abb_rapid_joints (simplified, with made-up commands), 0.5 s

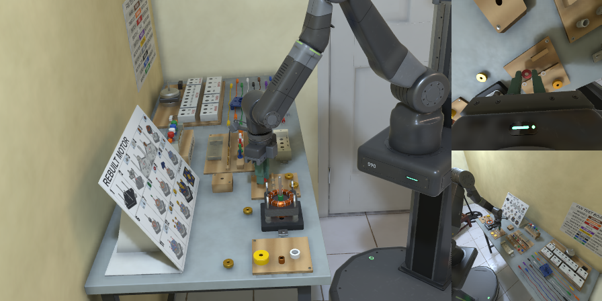R joints 26 46 96 0 38 49, 443 -262 47, 0 0 -100, -97 -25 0, 21. Torso joints 492. Base. Camera 1355 616 826, -58 -66 -47, -71 70 -9
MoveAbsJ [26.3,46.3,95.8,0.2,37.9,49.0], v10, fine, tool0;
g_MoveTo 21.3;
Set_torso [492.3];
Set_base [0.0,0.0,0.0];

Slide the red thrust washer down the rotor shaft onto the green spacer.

MoveAbsJ [16.6,36.4,94.0,-0.1,49.6,43.1], v300, fine, tool0;
g_MoveTo 16.4;
Set_base [-0.2,-0.1,0.0];
